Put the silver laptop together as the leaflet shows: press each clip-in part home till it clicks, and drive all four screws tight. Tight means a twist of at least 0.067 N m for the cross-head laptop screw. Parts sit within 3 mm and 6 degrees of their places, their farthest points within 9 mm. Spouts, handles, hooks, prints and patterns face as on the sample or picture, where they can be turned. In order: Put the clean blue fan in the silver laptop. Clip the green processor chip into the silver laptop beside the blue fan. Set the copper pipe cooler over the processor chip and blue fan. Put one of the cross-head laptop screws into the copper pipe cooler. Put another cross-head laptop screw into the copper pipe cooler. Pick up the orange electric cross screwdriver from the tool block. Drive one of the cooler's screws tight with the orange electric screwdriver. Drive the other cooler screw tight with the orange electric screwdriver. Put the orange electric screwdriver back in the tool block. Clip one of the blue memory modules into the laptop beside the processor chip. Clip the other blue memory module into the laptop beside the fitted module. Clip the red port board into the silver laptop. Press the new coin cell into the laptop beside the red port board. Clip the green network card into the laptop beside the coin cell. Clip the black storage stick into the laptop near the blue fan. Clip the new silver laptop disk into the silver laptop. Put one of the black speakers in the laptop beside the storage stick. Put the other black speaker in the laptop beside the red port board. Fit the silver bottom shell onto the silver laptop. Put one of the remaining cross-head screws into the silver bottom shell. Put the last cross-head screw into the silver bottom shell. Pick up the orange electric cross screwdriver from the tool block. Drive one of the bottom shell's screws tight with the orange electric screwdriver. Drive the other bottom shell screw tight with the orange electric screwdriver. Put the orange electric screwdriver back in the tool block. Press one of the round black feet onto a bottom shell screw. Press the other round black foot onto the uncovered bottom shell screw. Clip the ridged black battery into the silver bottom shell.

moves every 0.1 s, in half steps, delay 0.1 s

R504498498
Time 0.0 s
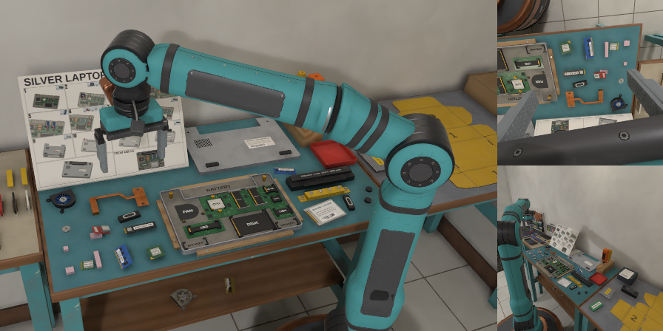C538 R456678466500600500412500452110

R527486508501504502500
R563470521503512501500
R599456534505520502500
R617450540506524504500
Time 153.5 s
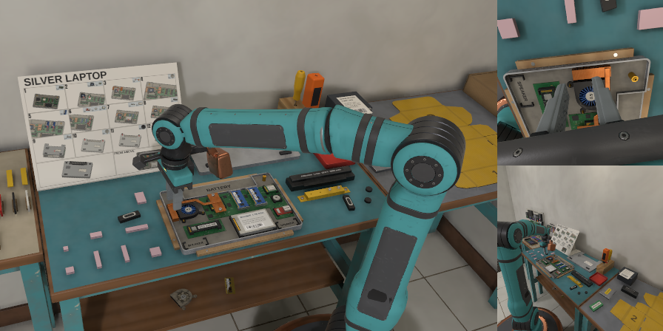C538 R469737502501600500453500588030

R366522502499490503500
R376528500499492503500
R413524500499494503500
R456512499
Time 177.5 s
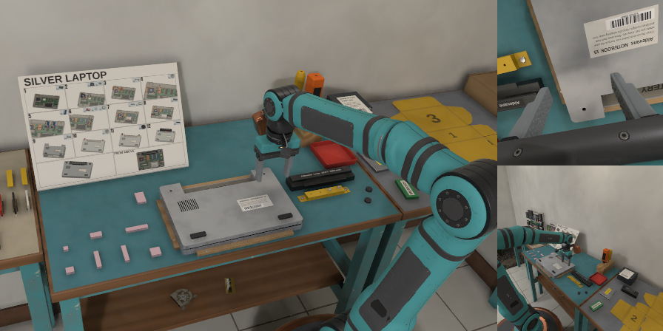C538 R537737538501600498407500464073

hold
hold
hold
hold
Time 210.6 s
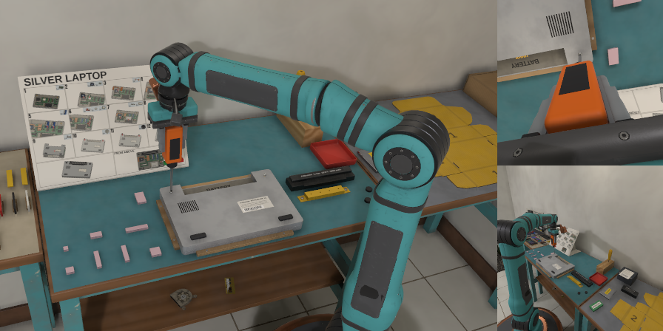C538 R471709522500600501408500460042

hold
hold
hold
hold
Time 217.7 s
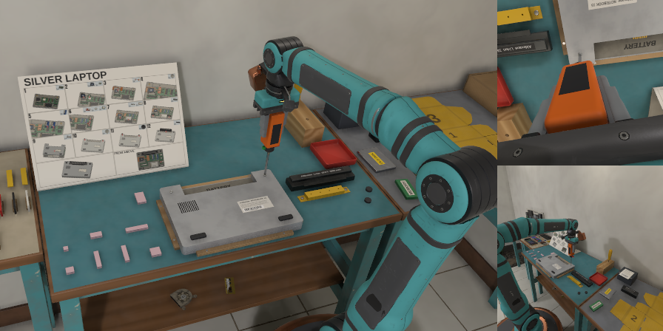C538 R535709547500600501410500456042

hold
hold
hold
hold
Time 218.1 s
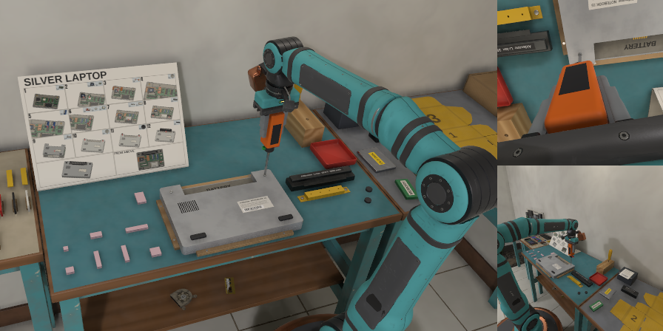C538 R535709547500600501411500455042

hold
hold
hold
hold
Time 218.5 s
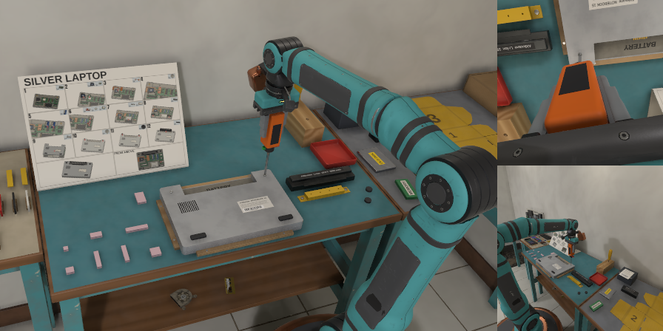C538 R535709547500600501411500454042

hold
hold
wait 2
R501502497
R501498497498502501500
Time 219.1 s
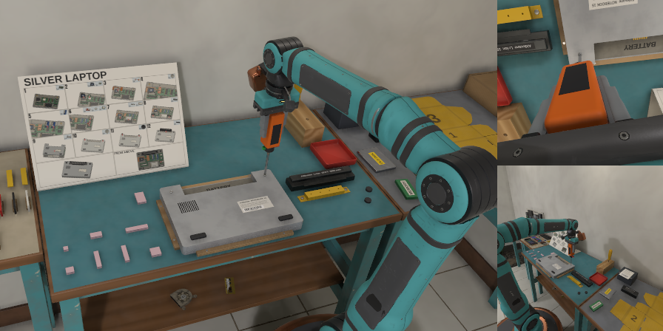C538 R535709547500600501411500454042

R501496497498498501500
R501494497498492501500
R501490497
R501482497500494500500
R501466497
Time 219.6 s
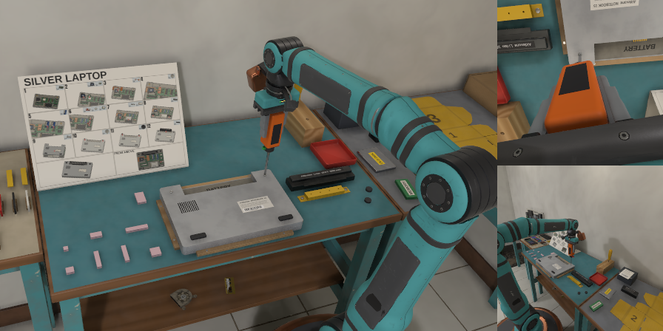C538 R535708547500600501413500451042

R503454503
R518442532500502500500
R537440562
R552440591500504500500
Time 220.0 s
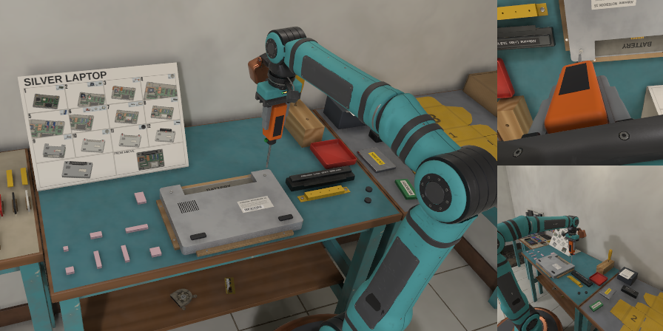C538 R536702549500600501413500451042

R559444599500504500500
R561452602500506500500
R561458604
R563468608502506499500
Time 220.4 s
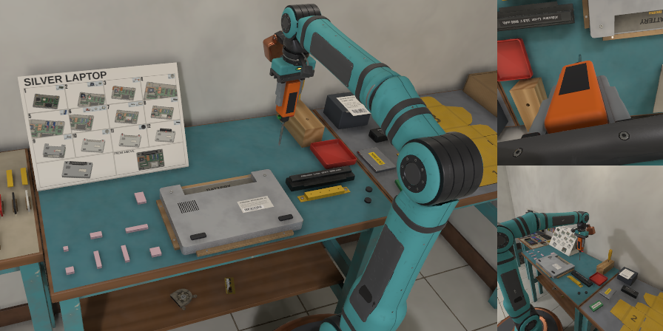C538 R546693566499600500411499454042

R564478610
R566488611502506499500
R566496611
R565504612500506500500
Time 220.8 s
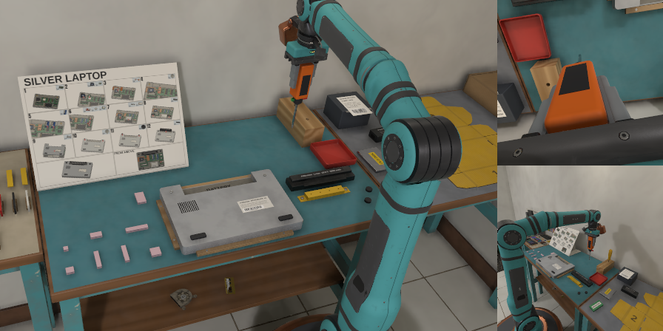C538 R557690584499600500410499456042

R564510610
R561522609501506497500
R558528601501506497500
R540522570
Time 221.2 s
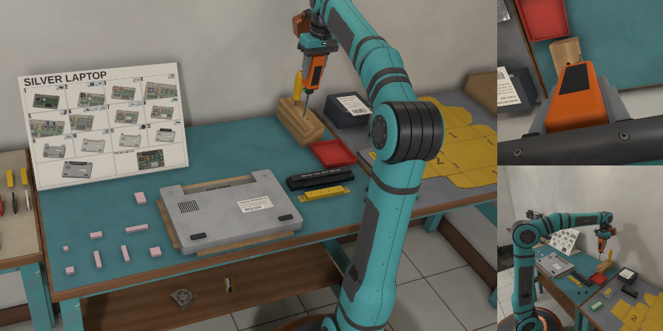C538 R569693605500600500409500459042

R521510535
hold
hold
hold
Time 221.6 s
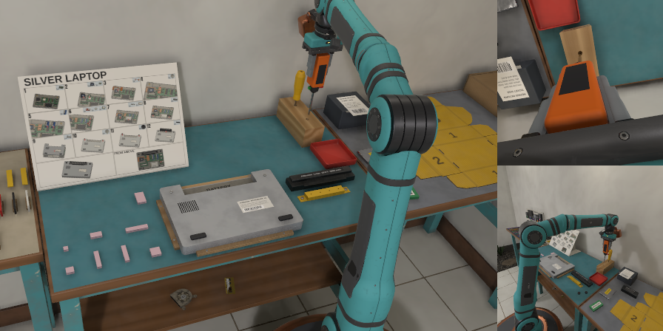C538 R571695610500600500408500460042

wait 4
R498494496
hold
hold
R498506496
R499518498
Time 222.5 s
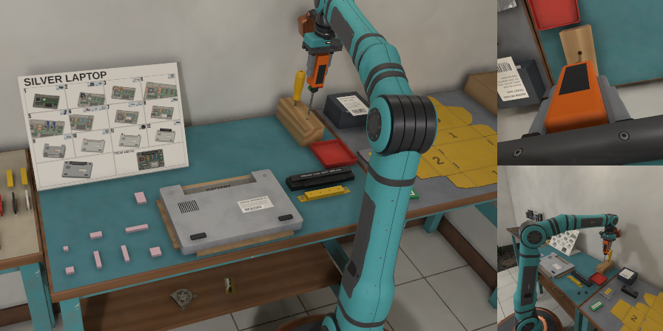C538 R571695610500600500408500460042

R499528498
R499530498
R498522496
hold
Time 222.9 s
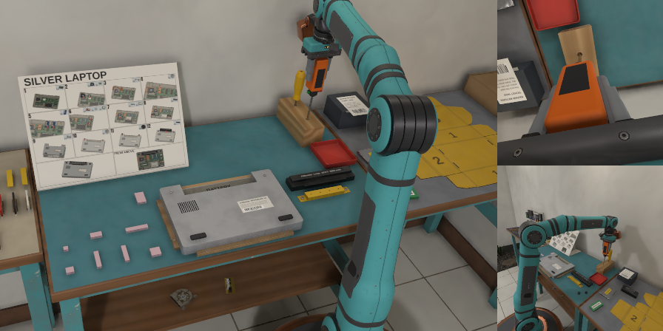C538 R571700610500600500408500460042

hold
hold
hold
R501518497
R501542497
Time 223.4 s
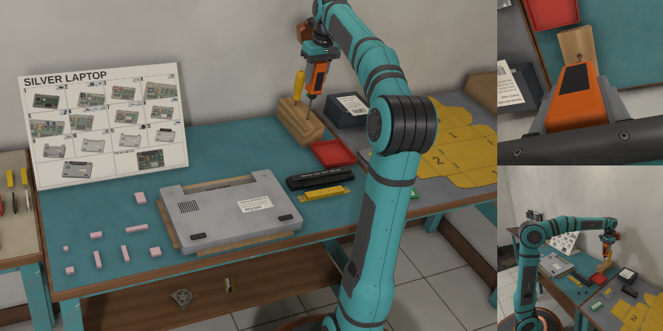C538 R571701610500600500408500460042

R499562498
R499564498
R498550496
R498534496
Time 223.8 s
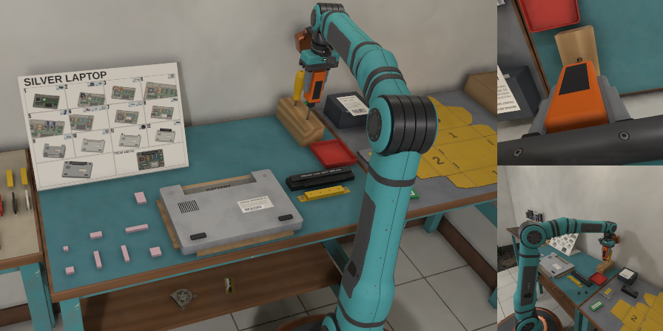C538 R571710610500600500408500460042

hold
hold
hold
hold
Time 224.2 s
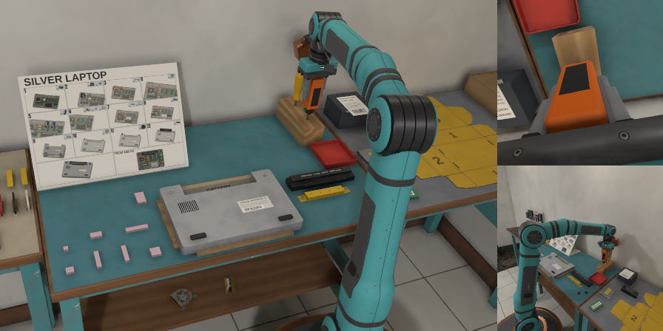C538 R571715610500600501408500460042

R499498498501500502518
hold
hold
hold
R501472497
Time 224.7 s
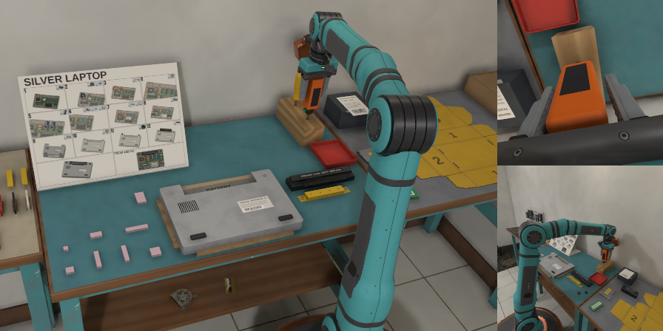C538 R571715610499600501408500460060

R500426496
R500382496
R498358496
R508362483
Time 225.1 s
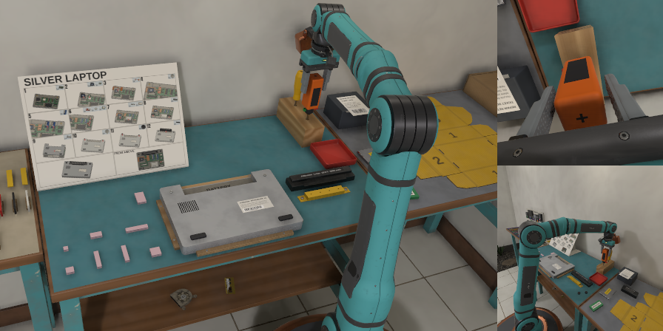C538 R571703610499600501408500460060

R526380459500498500500
R548410428500496500470
R564438404
R573464391499496498500
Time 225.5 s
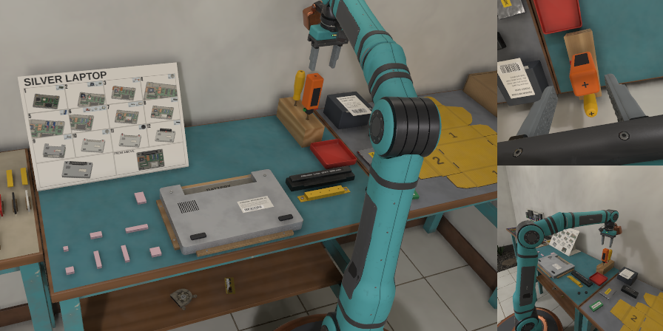C538 R576684603499600501409500459043

R577480385499496498500
R577494383499494498500
R577506383
R575524386497494499500
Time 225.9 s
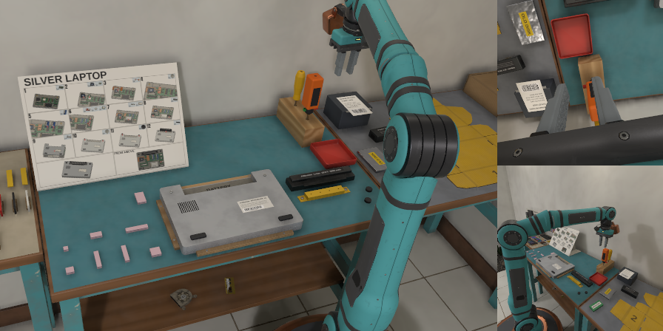C538 R587681587500600501410500457030

R571544392
R566566400499496498500
R558584412500496500500
R552600422
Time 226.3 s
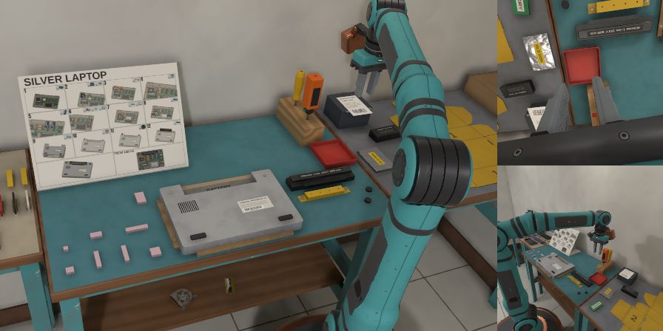C538 R601690567500600500411500455030

R546610433500496500500
R539618442
R533622449
R529626455499498498500
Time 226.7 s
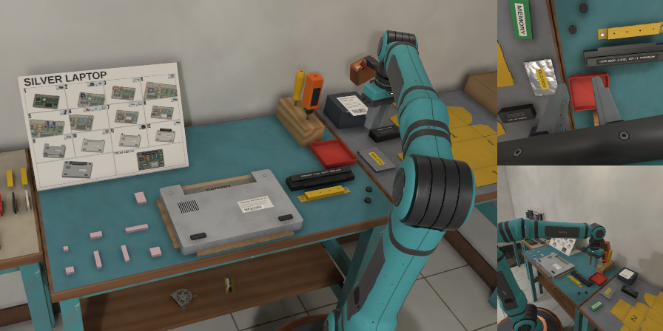C538 R607706557499600500412499453030

R527630460
R523632467
R520632470
R513608475
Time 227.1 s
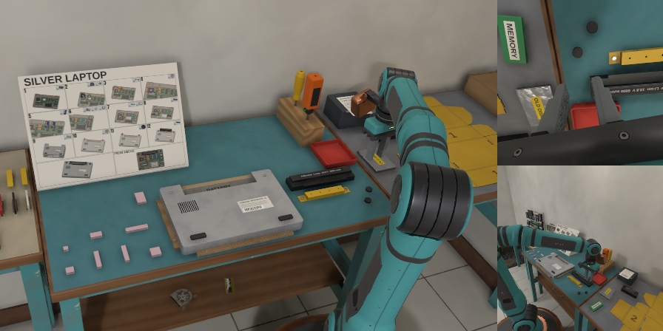C538 R612731550500600500412500452030

R508566483
R503526492
hold
hold
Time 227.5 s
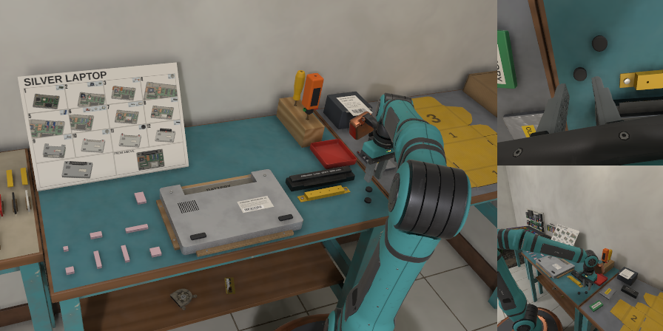C538 R614742547500600500412500452030

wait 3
R500498500
hold
hold
R501516497
R501534497
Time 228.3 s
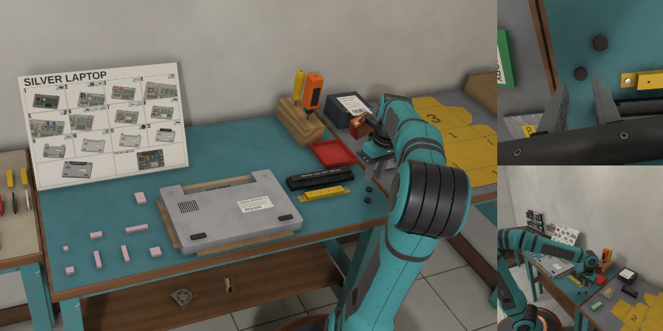C538 R614743547500600500412500452030

R498550496
R499550498
R498538496
R499522498
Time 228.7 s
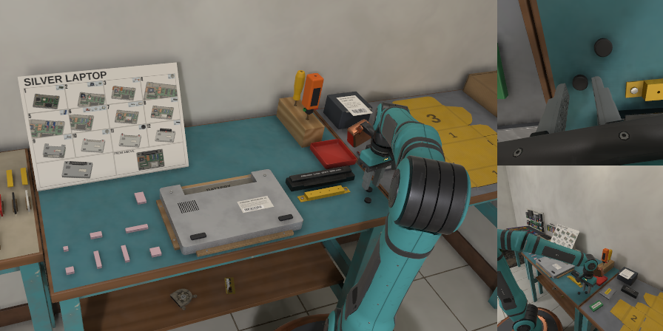C538 R614750547500600500412500452030

R499508498
hold
hold
R501498497500498500477
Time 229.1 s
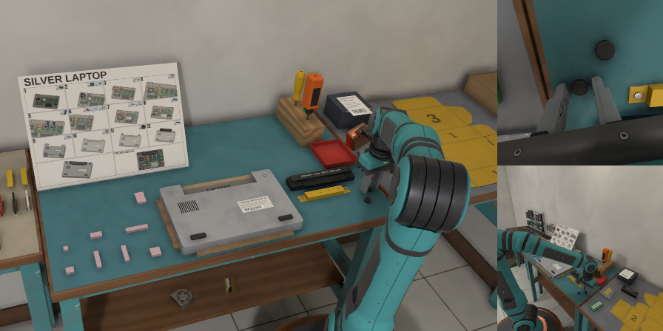C538 R614752547500600500412500452030

hold
hold
hold
R499478498
R499442498
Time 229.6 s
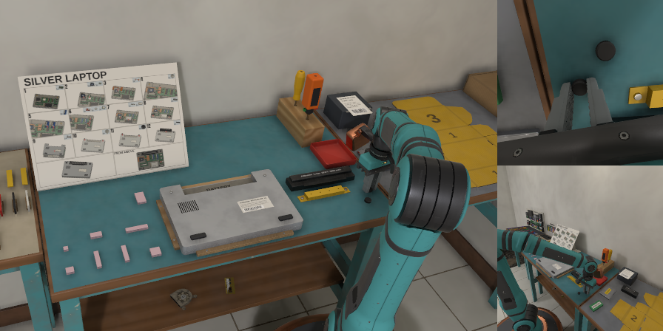C538 R614752547500600499413500451018

R476422499
R435428499500498500500
R393450499500496500500
R372466500501494502500
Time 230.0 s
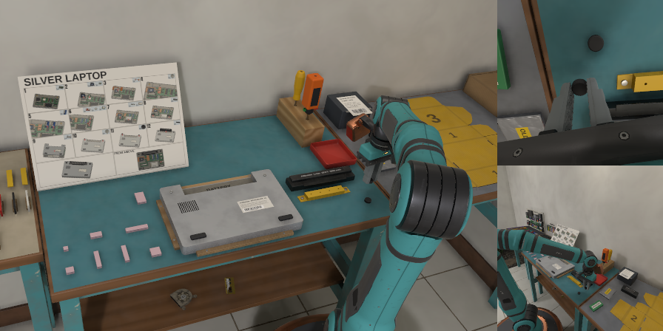C538 R610742547500600500413500451018

R365472499501494502500
R363476499501494502500
R361482500501494502500
R361488500501494502500
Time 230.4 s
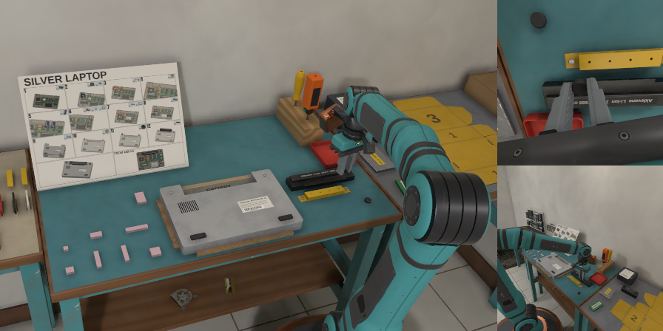C538 R589737548501600500414501448018

R359494501499494503500
R359498501499494503500
R359504501499494503500
R361512500501492502500
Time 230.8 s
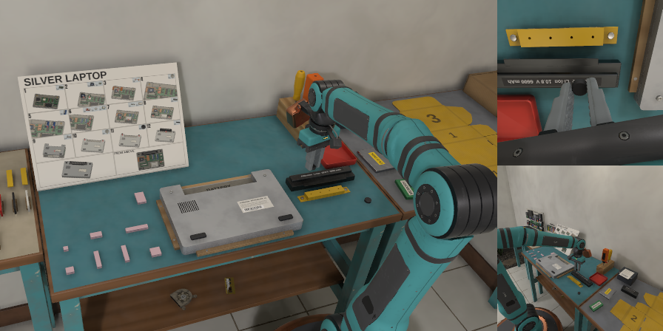C538 R563736548501600500417501445018

R364520501
R366528500501494502500
R389530499499496503500
R430522499
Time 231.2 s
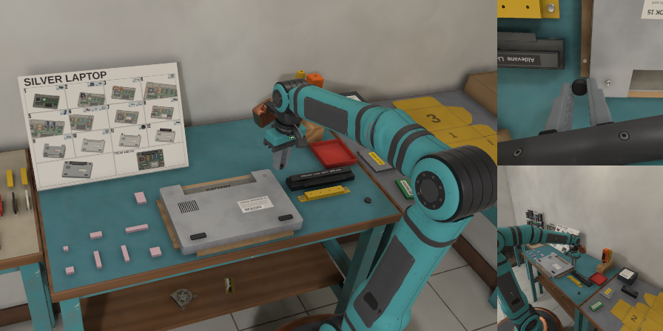C538 R543738549501600500418501442018

hold
hold
hold
hold
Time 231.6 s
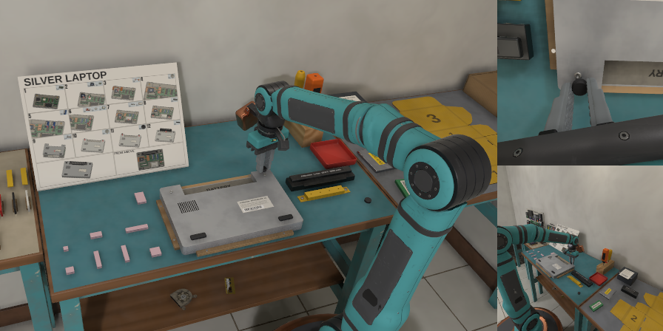C538 R534741549500600500419500441018

hold
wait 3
R506506493
R510514487500498500500
R512518486
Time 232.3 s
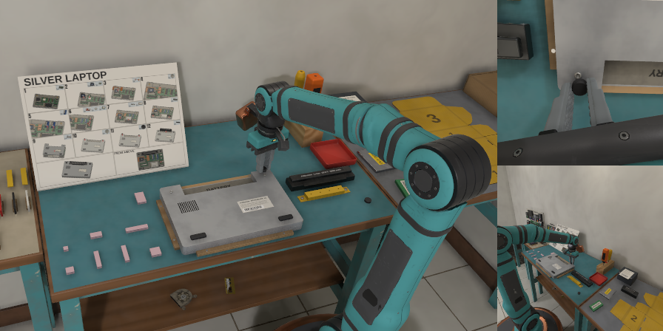C538 R534742549500600500419500441018

R507516491
hold
hold
hold
R500504500
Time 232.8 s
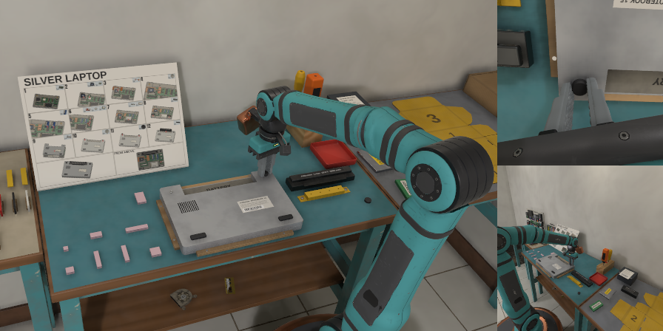C538 R535744547500600500420500441018

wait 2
R499504498
hold
R500504496
hold
R503504497
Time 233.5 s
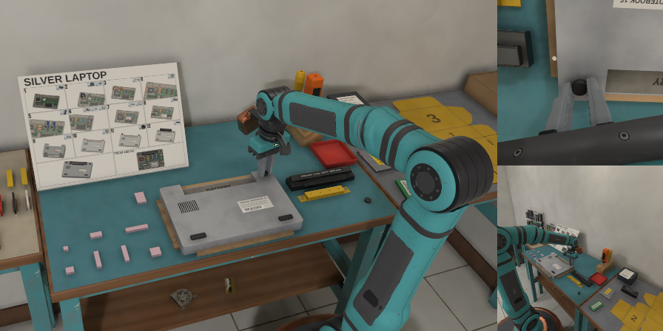C538 R535744547500600500420500441018

hold
R504504498
R504504500
R503504501
R501504502
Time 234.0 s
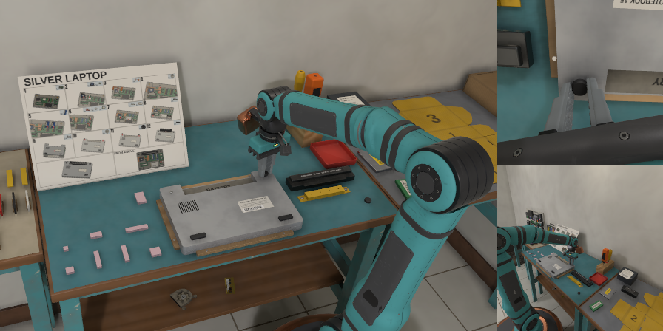C538 R535744547500600500420500441018

R498504501
R497504499
hold
hold
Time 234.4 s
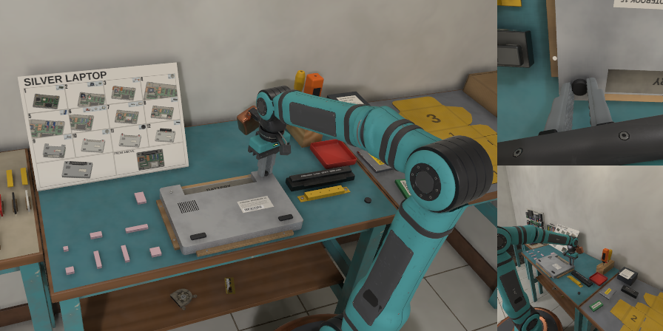C538 R535744547500600500420500441018

hold
R500504500
R497504499
R497504497
R498504496
R501504493
R504504494
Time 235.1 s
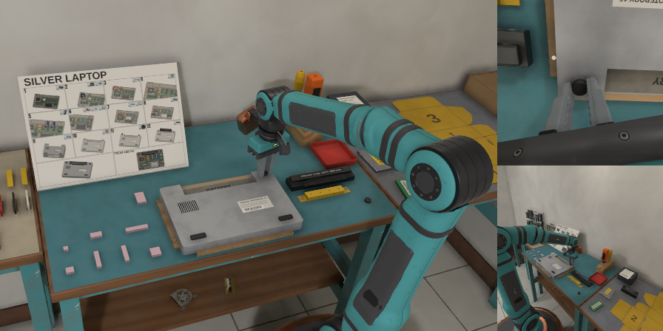C538 R535744547500600500420500441018

R506504493
R506504498
R506504500
R503504503
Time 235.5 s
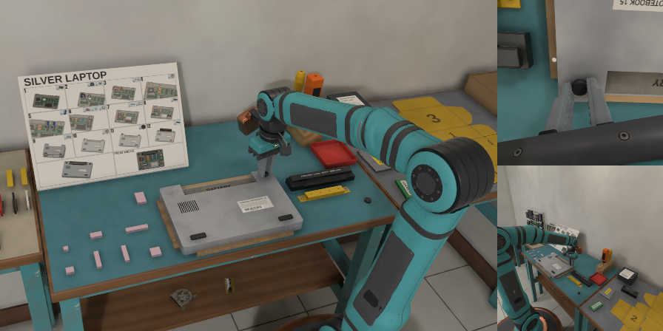C538 R535744547500600500420500441018

R502498504
R499498503
R497498503
R496498502
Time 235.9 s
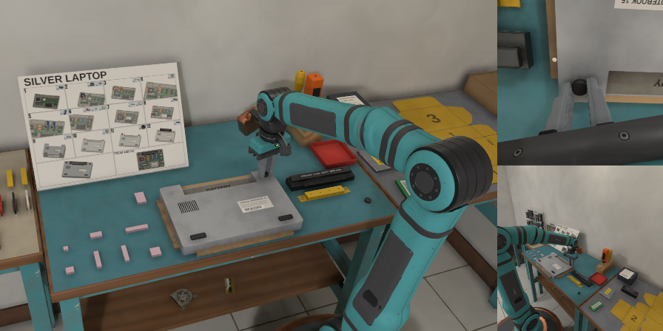C538 R535745547500600499420500441018

R496498500
hold
hold
R497498499
hold
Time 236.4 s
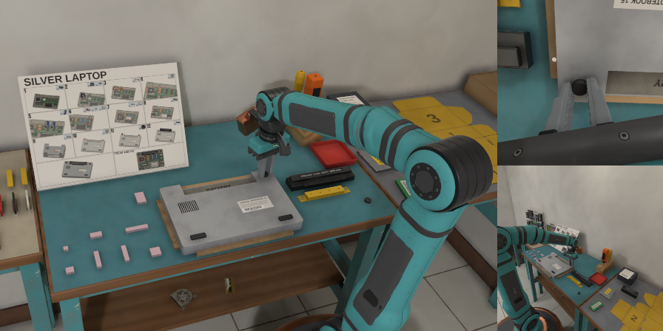C538 R535745547500600499420500441018

hold
R500498500
R500498500501500502510
R500498500501500502509
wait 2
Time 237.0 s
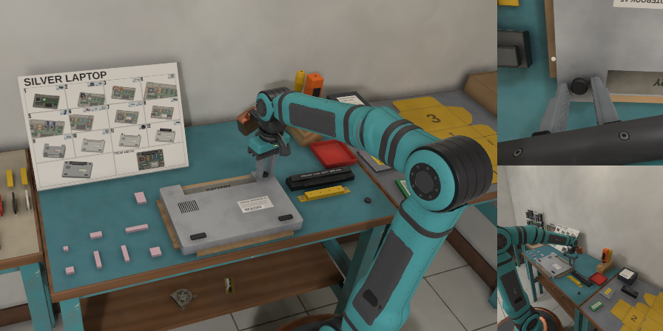C538 R535745547500600500420500441027

R501496497
R502486499
R502474499
R503476497
R503486497
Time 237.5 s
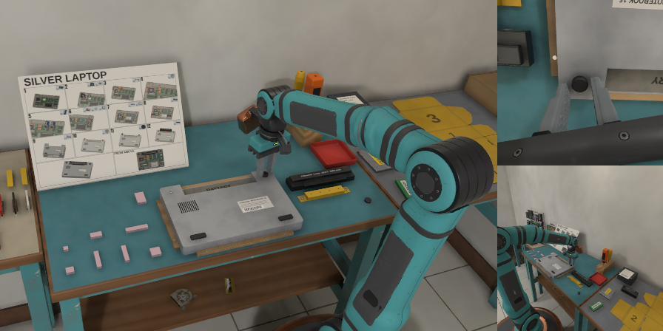C538 R535742547500600500420500441027

hold
hold
R501500497500500500473
R501498497
hold
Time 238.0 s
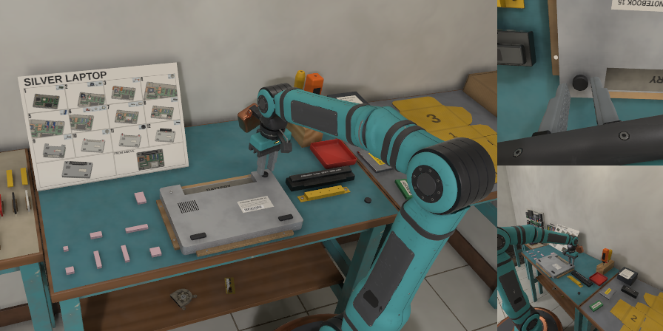C538 R535742547500600500420500441016

hold
R500502500
R500510500
R500526500
